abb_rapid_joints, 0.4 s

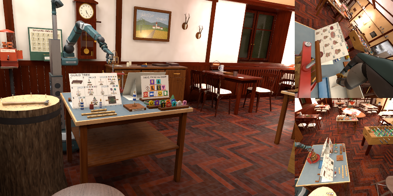R joints 66 35 85 22 -16, 330 -607 1112, -14 -10 -99, 59 -80 -1, 4, tips 16 33 124, 16 60 126, 7 44 66. Torso joints 724. Base. Camera -415 -2667 1311, 49 84 -25, 87 -49 5
MoveAbsJ [66.5,34.7,85.3,22.1,-16.2], vmax, fine, tool0;
g_MoveTo 4.2;
Set_thumb [15.7,32.9,124.4];
Set_index [15.6,60.2,125.9];
Set_middle [6.5,44.0,65.7];
Set_torso [723.9];
Set_base [0.0,0.0,0.0];

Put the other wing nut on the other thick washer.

MoveAbsJ [58.1,37.0,78.5,26.5,-16.0], vmax, fine, tool0;
g_MoveTo 0.0;
Set_thumb [16.2,39.6,122.7];
Set_index [16.6,53.8,124.5];
Set_middle [6.6,44.2,66.6];
Set_base [-0.2,0.0,0.0];
